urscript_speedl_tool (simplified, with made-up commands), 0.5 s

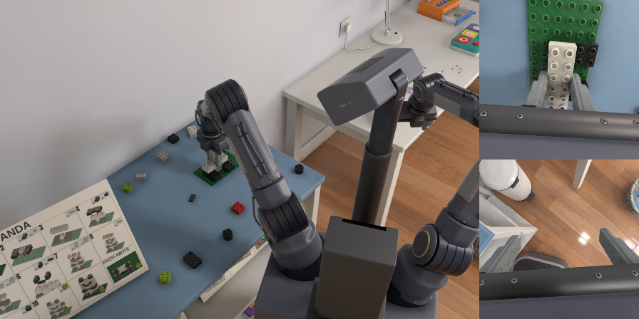R 490 974 1182, -1 92 39, 100 1 2, 110. L -124 1145 1228, 0 100 0, 72 0 -69, 30. Base. Camera 1193, -2 68 73, 100 3 0

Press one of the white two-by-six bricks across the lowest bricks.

right: speedl(in_tool([-0.002, 0.002, -0.001, 0.00, 0.00, 0.00]), a=5)
right: rq_move(1)
left: speedl(in_tool([0.000, 0.002, 0.037, 0.00, 0.00, 0.00]), a=5)
left: rq_move(254)
set_base([0.000, 0.000, 0.000])
